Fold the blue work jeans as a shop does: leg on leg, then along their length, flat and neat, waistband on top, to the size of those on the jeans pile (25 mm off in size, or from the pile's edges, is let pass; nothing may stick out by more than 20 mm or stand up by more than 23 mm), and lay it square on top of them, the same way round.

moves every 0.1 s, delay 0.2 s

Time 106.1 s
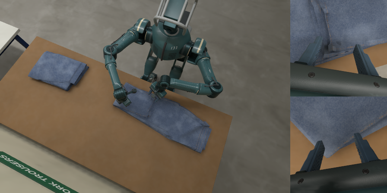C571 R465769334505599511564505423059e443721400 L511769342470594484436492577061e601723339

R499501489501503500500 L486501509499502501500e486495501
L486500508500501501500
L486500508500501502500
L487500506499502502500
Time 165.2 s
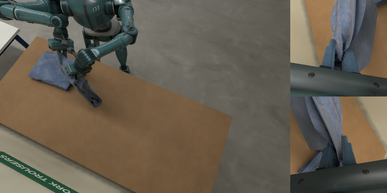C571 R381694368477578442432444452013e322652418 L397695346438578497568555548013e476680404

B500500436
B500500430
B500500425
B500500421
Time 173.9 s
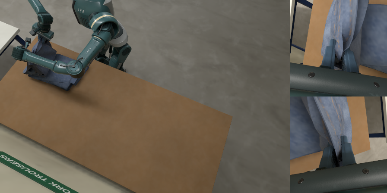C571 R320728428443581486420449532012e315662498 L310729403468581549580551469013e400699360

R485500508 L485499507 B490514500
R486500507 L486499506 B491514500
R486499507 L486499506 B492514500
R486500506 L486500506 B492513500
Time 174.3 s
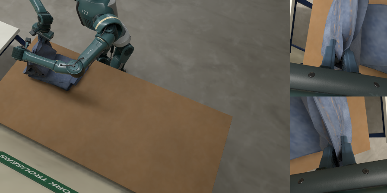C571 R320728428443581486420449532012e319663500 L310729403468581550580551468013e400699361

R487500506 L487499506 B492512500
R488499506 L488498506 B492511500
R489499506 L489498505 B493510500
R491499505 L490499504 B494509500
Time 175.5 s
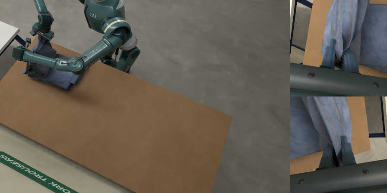C571 R320728428443581486420449532012e327665504 L310729403468581549580551469013e401698365

hold
hold
R502499500 L502499500
R507502498 L507502498
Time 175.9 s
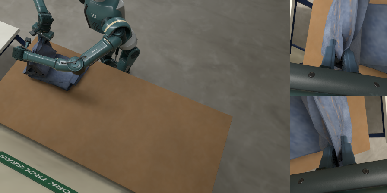C571 R320728428443581486420449531012e328665504 L310729403467581549580551469013e401698365

R514506495 L514506495
R519511493 L518510492
R520513491 L520513491
R521517491 L521517490
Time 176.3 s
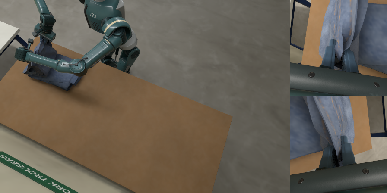C571 R324729426443581486420449532012e328665502 L314731402467581549580552469013e404699362

R522519490 L521519490
R522521490 L521521489
R522523490 L521522489
R521524490 L521524490
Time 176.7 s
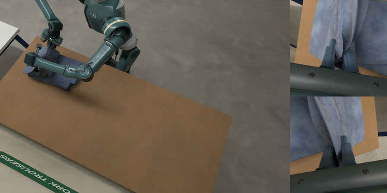C571 R332737423442581486420449531012e329668494 L323738398467581549580552469013e412703356

R520525491 L520525491
R519525491e507513476 L519525491
R518525492e508512477 L517525491
R517525493 L516524492
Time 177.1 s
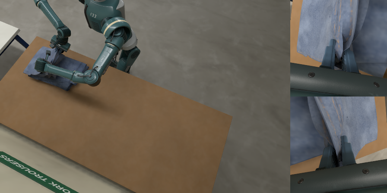C571 R341747419442580486420448532012e331673483 L331749394467580549580552469013e421709351

R514523494 L514523493
R511520495 L511520494
R510516496 L509517495
R508512497 L507513496
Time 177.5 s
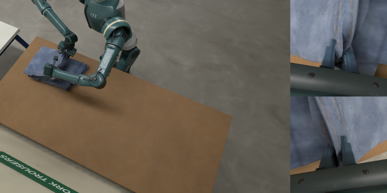C571 R347758416442580486421448532012e334679474 L337759391467580550580552469013e429713348

R505509498 L505510497
R502505499 L503505498
hold
hold
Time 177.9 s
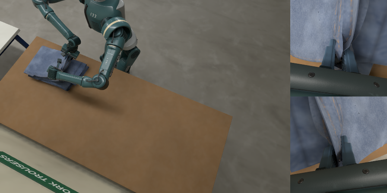C571 R350762415442580486420448532012e336683470 L340764390467580550580552469013e432716348

hold
R502503499 L502503498
R504507497 L504507497
R506511496 L505511496
R505511496 L505512495
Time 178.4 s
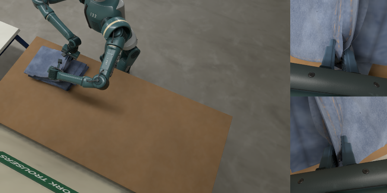C571 R351764414442580486420448532012e336683470 L341765390467580549580552469013e432716348

R505511496 L505512495
R505511497 L505511496
R505511497 L505511496
R504510497 L504510497
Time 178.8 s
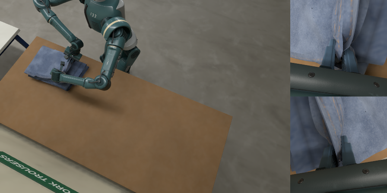C571 R353768413442580486420448532012e338687467 L343770388467580550579552469013e434718347

R504508498 L504509497
R503506499 L504508497
R502505499 L503506498
L502505498
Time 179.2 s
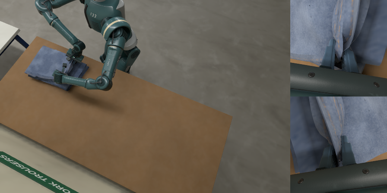C571 R354772412442580486421448532012e339690464 L344773387467580550579552469013e436720347

R501502500
hold
hold
hold
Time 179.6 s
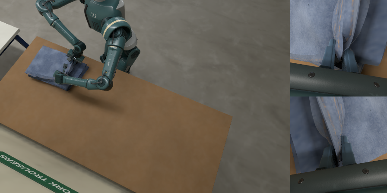C571 R355773412442580486421448532012e340691464 L345774387466580550579553469013e437720347

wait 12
R501500499500500499510 L502504498499500498510
R502500498500500499513 L504504498499500497512
R503500498500500499500 L504504498499500496500
R503501499499500498507 L503502499498500496506
R503501499499500497500 L503502498498500496500
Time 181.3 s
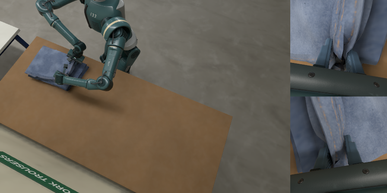C571 R356773411443581486420449532025e340691464 L346775387468581550580551468026e437720347

R503501498498500496508 L503502499498500496508
R504501498498500496500 L504503498498500495500
R504501498498500496508 L504502498498500495508
R504501498498500495500 L505502498498500495500
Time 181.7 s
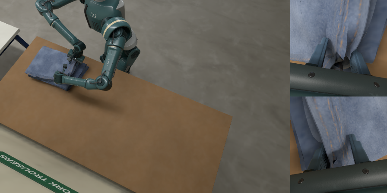C571 R357774411447583484418453533041e339692464 L347775386473584548583546467040e436719347

R504501498498500494508 L504501498497500494508
R504501498498499494500 L505501498497500494500
R505501498497499494508 L505501498497500494508
R505501498497500494500 L505501498498500494500
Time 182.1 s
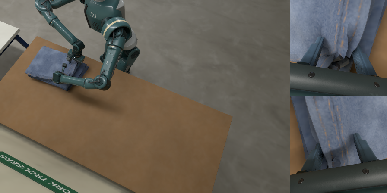C571 R359774410453586482415461534056e337693466 L349776385479587545586538466057e434718347

R505501498498500494508 L504501498498500494507
R504500498499500495500 L504501498498500495500
R504500498499500496508 L505501498498500496508
R504500498498500497500 L505501498498499496500
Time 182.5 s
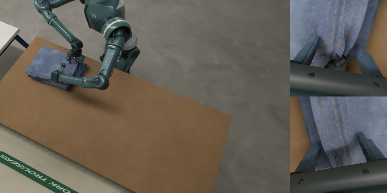C571 R361775409461590479411469534072e335694469 L351776385487590542589530465072e432716348

R504501498498500497508 L505501498499499496508
R504500498499500497500 L505501498499500496500
R504500498499500496508 L504501498498500496508
R505500498499500496500 L505501498498500496500
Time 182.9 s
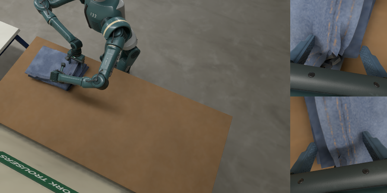C571 R363775409465591477410474535088e334694470 L353776384491591541590525465088e431716348

R505500499499500497508 L504500498499500497508
R505500498499500498500 L505500498499500497500
R505500498498500497506 L505500498499500497506
R504500498e500498500 L504501498499500497500e499494499
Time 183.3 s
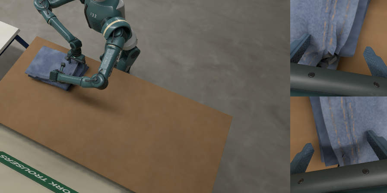C571 R365774408469592476409479535104e333695471 L355776383495592539591520464104e431715348

R503500499499500498500 L503501498499500498500e499494499
R502500499 L503500499499500498500e499498500
L502501499
hold
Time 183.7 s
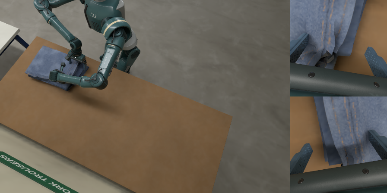C571 R366774407472593474408483536110e333695471 L356776383498593538592517464110e430713348

hold
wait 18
R504500498 L504502498
R507501497 L508502496
R510502496 L511503494
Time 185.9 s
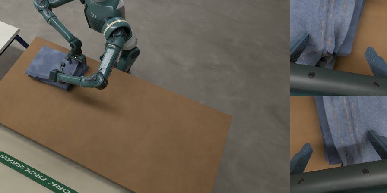C571 R366774407472593474408483536110e333695471 L356776383498593538592516464110e430713348

R511502496 L512504494
R513503496 L512504493
R514504496 L513505492
R515504497 L514505491
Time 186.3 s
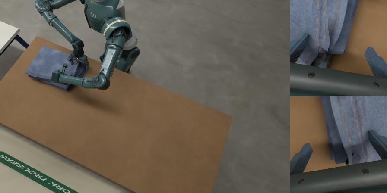C571 R371775406472593474408483536110e335696469 L360776381498593538592517464110e434713346

R515503498 L514506491
R515503497 L513505492
R515504496 L513505492
R515504496 L513505492
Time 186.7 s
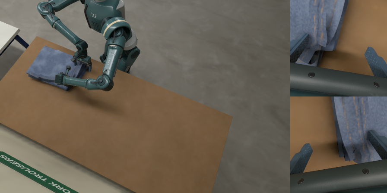C571 R377776405472592474408482536110e338698465 L366778377498593538592517464110e439713345

R515503496 L513504492
R514502496 L513502492
R514500496 L513500493
R514498496 L513498493
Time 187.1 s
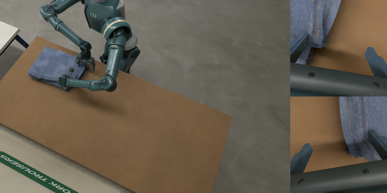C571 R383778403472592474408482536110e342700461 L371779374498593538592516464110e444713344

R514496496 L512496493
R512492496 L510491494
R509489496 L508488496
R505491498 L505491498
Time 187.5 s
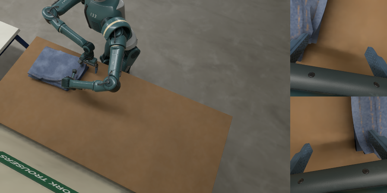C571 R389777402472593474408482536110e346700457 L376778371499593537592516464110e450712343

hold
hold
hold
hold
hold
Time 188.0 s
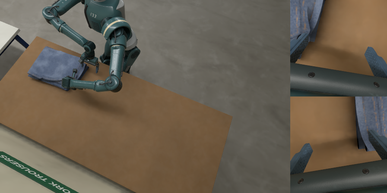C571 R390774401472593474408483536110e347699456 L378775371499593537592516464110e453711342

R499501499
hold
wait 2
R500491501 L500491500
R499482502 L499482500
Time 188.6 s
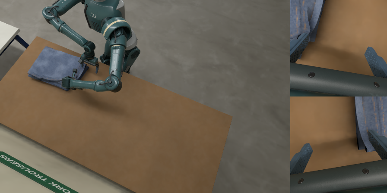C571 R390774401472593474408483536110e347699456 L378775371499593537592516464110e452711343

R498475502 L498476500
R498474502 L498475500
R496471503 L497472499
R493469503 L495469499
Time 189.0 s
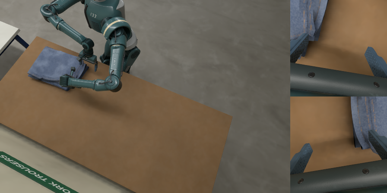C571 R390766401472593474408483536110e346696457 L378768371499593537592516464110e453709342

R491467503499500501500 L493468500501500500500e494486499
R487465503497500502500e492476513 L490466500503501500500
R482464504496500502500 L485465500504501499500
R476463505496500502500 L479464502504501499500
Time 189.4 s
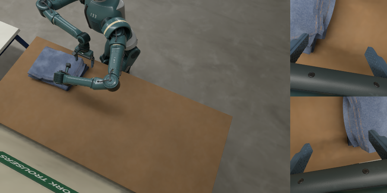C571 R387753403472592473408482536110e343689461 L375755370499592538592516464110e451705342

R470465506497499502500 L472466504504501499500
R466465506496499503500 L468466504505501499500
R463468506496499503500 L464469504505500499500
R461472506496499503500 L463473505504500499500
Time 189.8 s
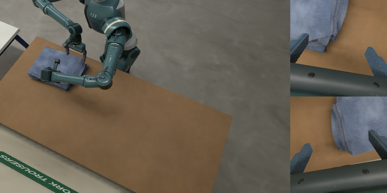C571 R376737405469589467408482536110e337680470 L365740371500590544591517463110e442699343

R461477506497500503500 L463478505503501500500
R462480505497500502500 L464481505503501500500
R466484504498499502500 L467485504503500500500
R469487504498499502500 L470487504502500500500
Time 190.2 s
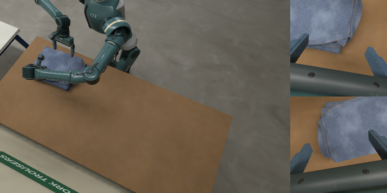C571 R360726407466586462409480536110e330675483 L350729373502587549591519464110e425695348

R472489504498500502500 L473490503502500500500
R476491504 L476492503
R485495502 L486496502501500500500
hold
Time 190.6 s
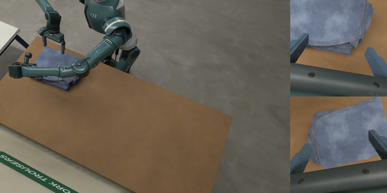C571 R348721409465584459409479536110e326675493 L338724374503585553591519464110e410692357

L500500499
hold
hold
hold
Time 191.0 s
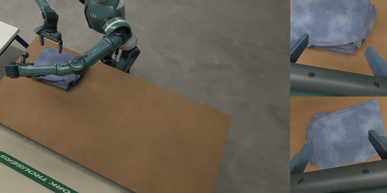C571 R345720409465584459409479536110e326675496 L335723374503585553591520464110e406691361

hold
R495505506500500499500 L499505505498500499500
R488510512500500498500 L497511510496500499500
R484514517501500497500 L495515514495500499500
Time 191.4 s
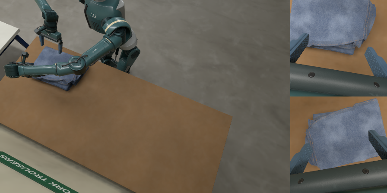C571 R345720409465584459409479536110e326675496 L335723374503585553591519464110e406691361

R483516518502500496500 L494516515494499498500
R482520519502500495500 L495520516493500498500
R480524521502501495500 L494523517493500498500
R479528523502501495500 L494527518492499497500
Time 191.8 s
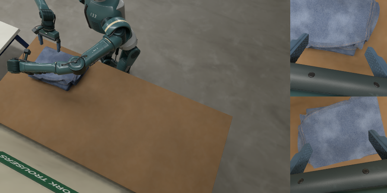C571 R338726416469587461408483535110e323679504 L333729380505589546592514463110e405692362

R479531522502500494500 L494530518490499497500
R481535521503500493500e497518525 L494532515489499497500
R484537518503501493500e499515518 L495533513490500497500
R488537514503501494500e499517513 L497533509490500497500
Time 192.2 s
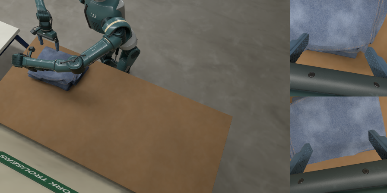C571 R330738424476590463407490536110e320687515 L331741388508594534593505463110e402695365

R491536510502501494500e499520510 L498532505490499497500
R495533507502500494500e499517505 L499529502492499498500
R498531504502500495500e499515501 L500528500495500498500
R501527501e501513498 L501524499497500499500
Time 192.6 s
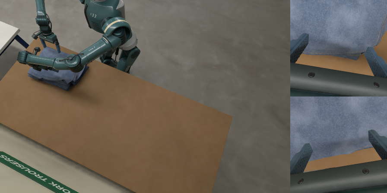C571 R325754430485593467407498536110e319695521 L329755391513597520593496463110e397698369

R501526500e500512497 L501523500
R500521500 L500517500
R500519501 L500517500
R500519500 L500518499
